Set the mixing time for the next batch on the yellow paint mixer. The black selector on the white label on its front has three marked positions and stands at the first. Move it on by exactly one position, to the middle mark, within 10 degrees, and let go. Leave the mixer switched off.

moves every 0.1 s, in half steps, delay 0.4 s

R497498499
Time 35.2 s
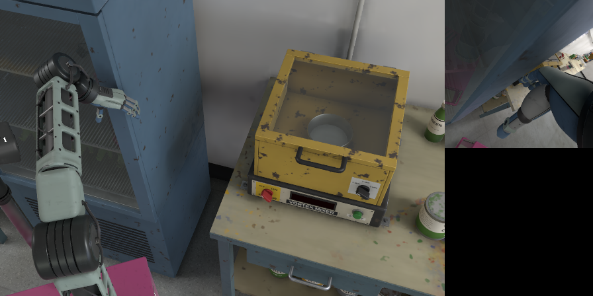C552 R424746468500600500596500529081t513490603i518589604m503590605r489590602l476588586e420719358

R499498498
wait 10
R500498500
hold
hold
hold
R506500494502500499500t500507501i500493501m500492500r500493500l500495503e494500487
R517504486506498498500t500512501i500488501m500488500r500488500l500491504e484498471
R534510474511498494500t500512501i500487501m500488500r500488500l501491504e466498446
R549516463516496491500t500512500i500489500m500488500r500488500l501492503e445500421
R571526452520494485500t500503500i500499500m500499500r500494500e423504399
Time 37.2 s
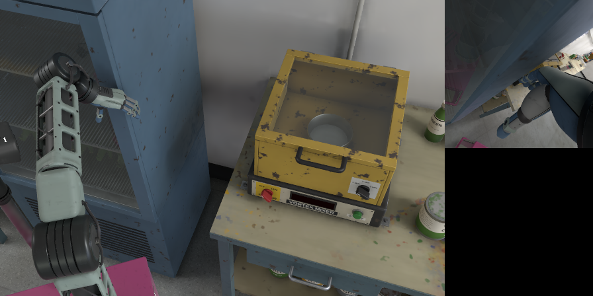C552 R424746468500600500596500529081t513490603i518589604m503590605r489590602l476588586e420719358

R588534442525494481500t501516500i500493500m500496500r500494500l500494501
R597536437527494481500t500504500i500497500m500495500l500495501
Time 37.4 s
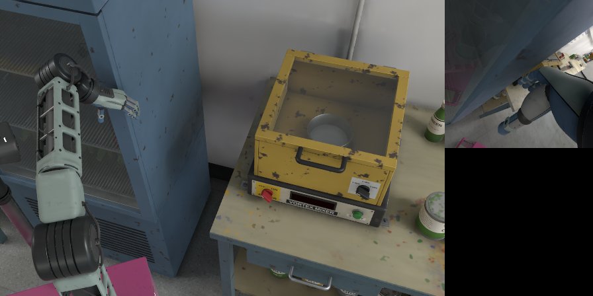C552 R425746468500600501596500529073t513496605i518582606m503583605r490583602l476583588e420719357

R590528441525494486500m500495500
R592526445525494486500t500505499i500497500
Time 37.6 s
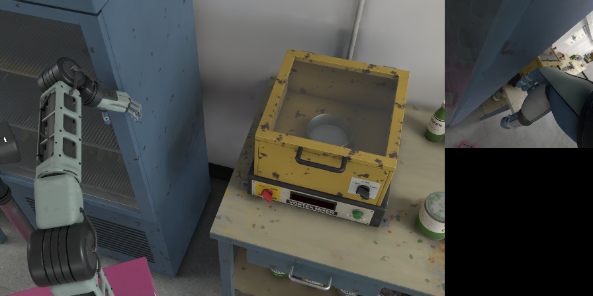C552 R429746466501600504595498530059t513503605i518574606m503575605r490576602l477578590e419719352

R592528445525496486500t500499500i500499500m500499500
R590528448525496486500
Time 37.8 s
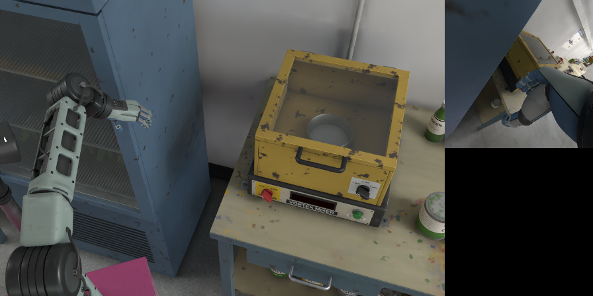C552 R438750460507599513594489532054t513507605i518573606m503575605r490572602l477574591e409720340

R590528448524494484500
R591528450524494484500
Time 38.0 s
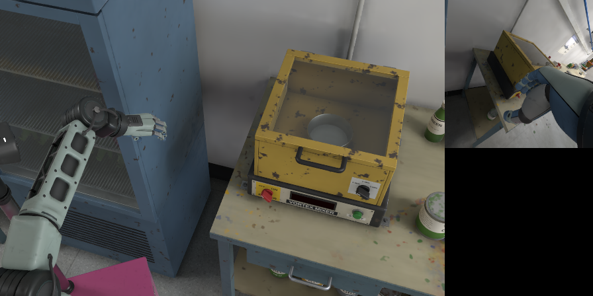C552 R448753455512597522593481533046t513511605i518570606m503570605r490570602l477571592e402722331

R592528452525494486500
R592528453525494486500
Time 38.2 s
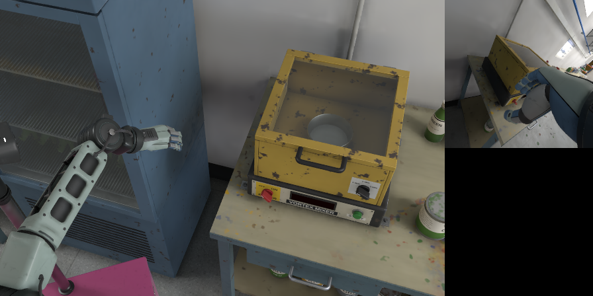C552 R458756449516594531591473533043t513514604i518568606m503570605r490570602l477571592e397724324

R592528453524494484500
R585528458523496486500
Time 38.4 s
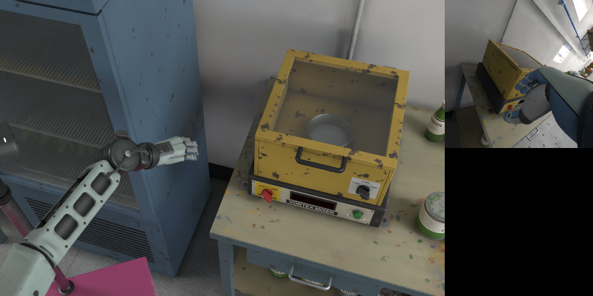C552 R469760444521589540588465532046t513511605i518569606m503569605r490570602l477571592e393726320

R583526463521496487500
R586526462521494487500e518482582
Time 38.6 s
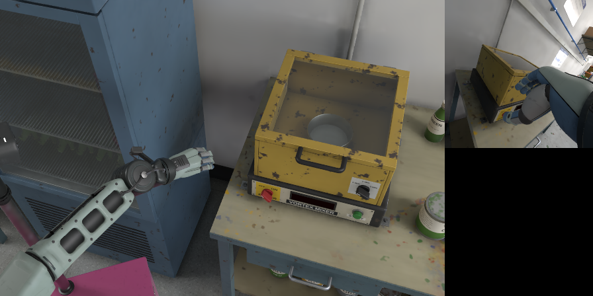C552 R479763439524584549585458530046t513510605i518569606m503569605r490570602l477571592e390727319

R590528460523494486500e559476565
R596528459527494485500
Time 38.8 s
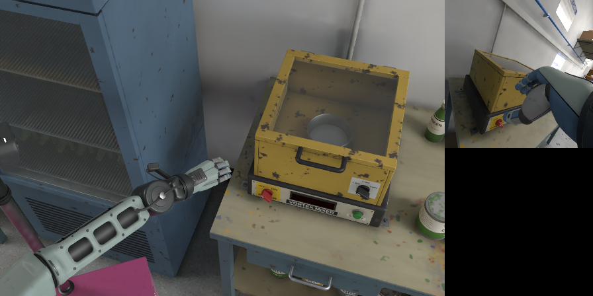C552 R490766434528577557582450528046t513510605i518569606m503569605r490570602l477571592e386727323

R597528460526496483500
R597530462524496484500
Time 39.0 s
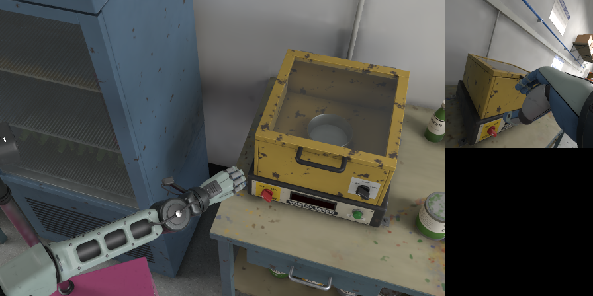C552 R499769430530571563579444525046t513510605i518569606m503569605r490570602l477571592e383727333

R598530466525494486500
R600530470525494486500
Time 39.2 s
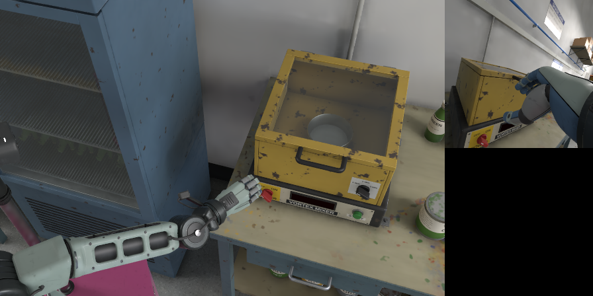C552 R509772426532564570576439522046t513510605i518569606m503569605r490570602l477571592e390724341

R600532472524494484500
R598530477524494484500
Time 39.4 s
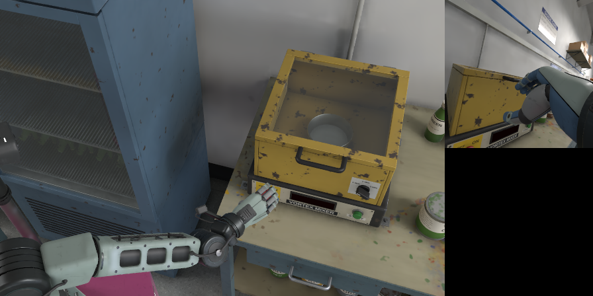C552 R520775422534555576572432517046t513510605i518569606m503569605r490570602l477571592e402721345

R597532481525494486500
R596530486523494486500
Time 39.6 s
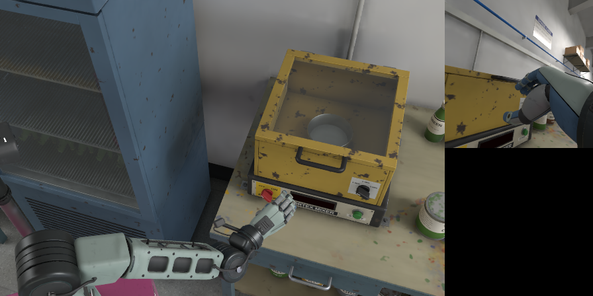C552 R531778418535546582568427512046t513510605i518569606m503569605r490570602l477571592e417719348

R594528491523494486500
R584524500521494487500
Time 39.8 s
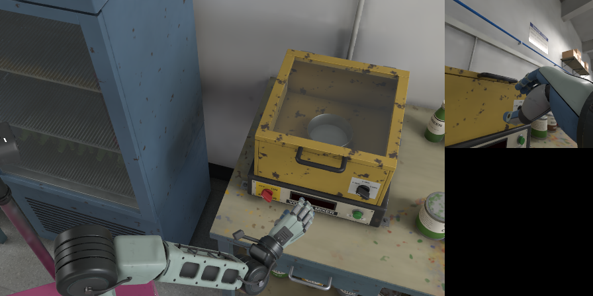C552 R543781415535536586563423507046t513510605i518569606m503569605r490570602l477571592e435720351

R574520508518496490500
R561516514516496491500
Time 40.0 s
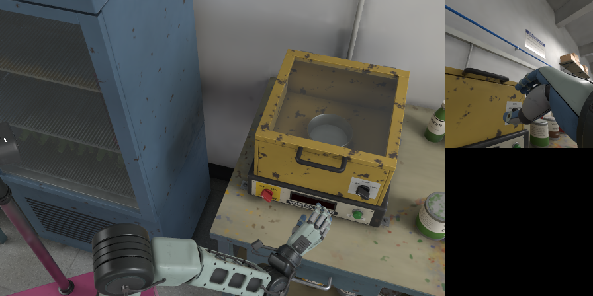C552 R554785413535526590559419501046t513510605i518569606m503569605r490570602l477571592e452723352

R548510518512498492500
R533504517509498495500
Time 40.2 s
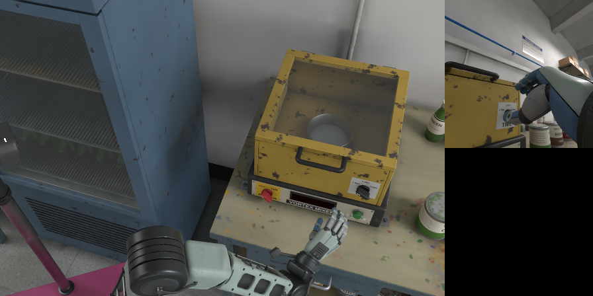C552 R564788412534517593555416495046t513510605i518569606m503569605r490570602l477571592e467728353

R519502515507498496500
R507500508
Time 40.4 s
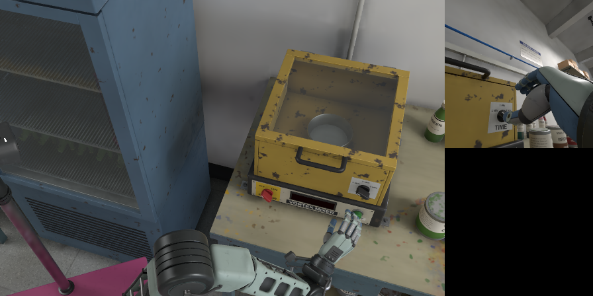C552 R573790413532509594551415490046t513510605i518569606m503569605r490570602l477571592e478733354

hold
R498496501
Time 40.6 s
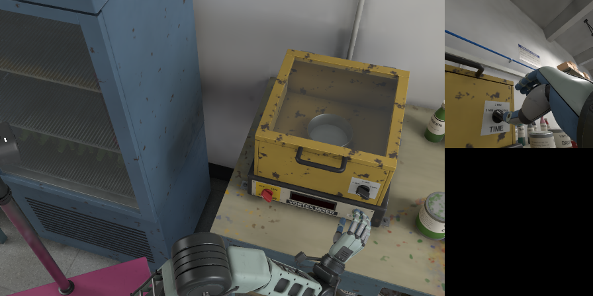C552 R579791415532503595549414487046t513510605i518569606m503569605r490570602l477571592e485738355

hold
R498498501
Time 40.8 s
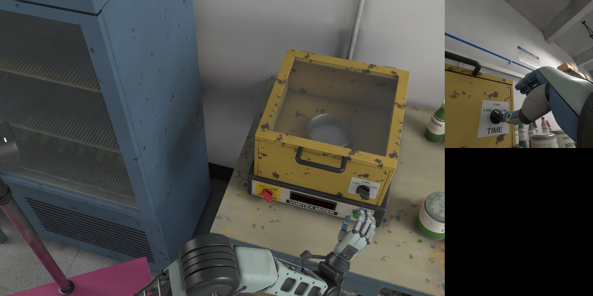C552 R581792416531500595548413485046t513510605i518569606m503569605r490570602l477571592e489740356

hold
hold
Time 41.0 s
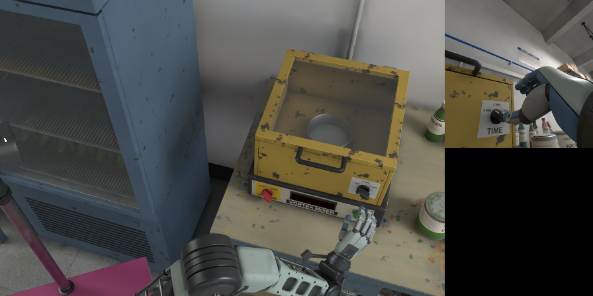C552 R582792417531500595547413484046t513510605i518569606m503569605r490570602l477571592e489740356

R496496499
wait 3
R503502516t500504500i500495500m500495500r500495500l500496500
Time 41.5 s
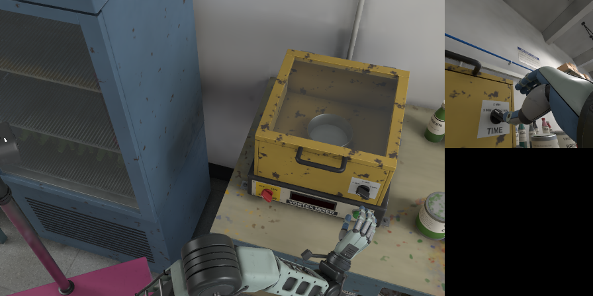C552 R582792417531500595547413484046t513510605i518569606m503569605r490570602l477571592e489740356

R510506532
R515508548500502500500t500504500i500495500m500495500r500495500
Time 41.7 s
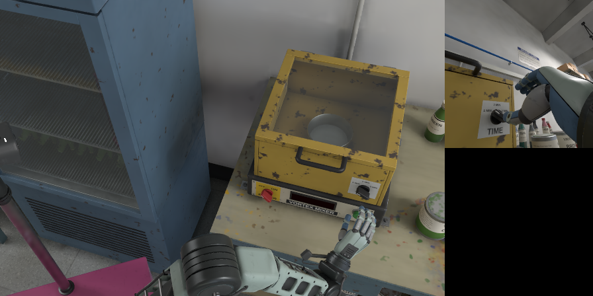C552 R581792417531500595547413484046t513510605i518569606m503569605r490570602l477571592e489740356

R518506555t500504500i500494500m500495500r500495500l500497500
R517506558t500505500i500494500m500495500r500495500l500497500
R515502552i500493500m500495500r500495500l500497500
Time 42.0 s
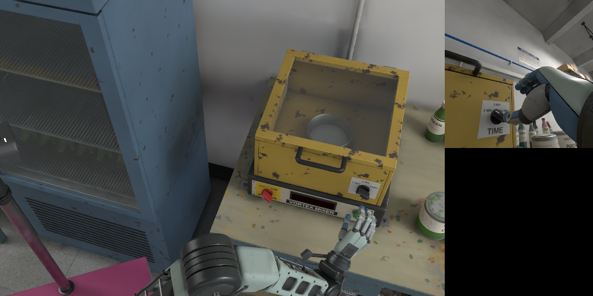C552 R582792418531500595547413485045t513511605i518568606m503568605r490569602l477570592e490741356

R511498541t500505500i500493500m500495500r500495500l500497500
R508496525t500505500i500493500m500495500r500495500l500497500
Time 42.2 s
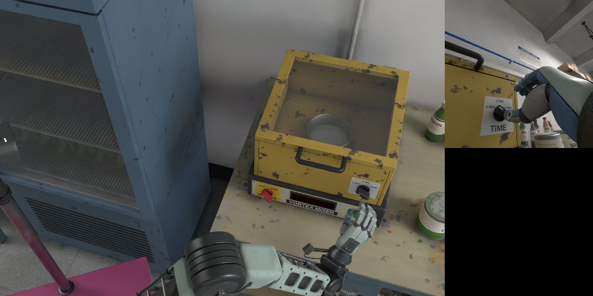C552 R584793423531500595547413484038t513514605i518564606m503564605r490565602l477567592e492742358

Rt500505500i500493500m500495500r500495500l500497500
R499498504t500506500i500493500m500494500r500495500l500497500
